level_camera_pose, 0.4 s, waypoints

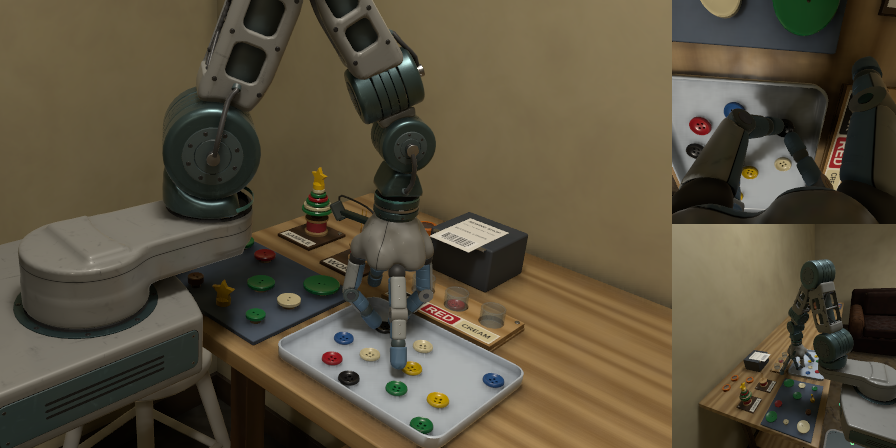R 103 536 911, 1 100 0, 100 -1 10, 8, tips 0 -14 155, 108 0 150, 0 14 155, -107 0 151. Base. Camera 560, 3 40 92, 100 -6 0
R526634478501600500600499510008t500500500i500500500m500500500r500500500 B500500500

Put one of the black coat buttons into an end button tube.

R526628478501600500599499511000t500519488i494500503m500471479r506500503
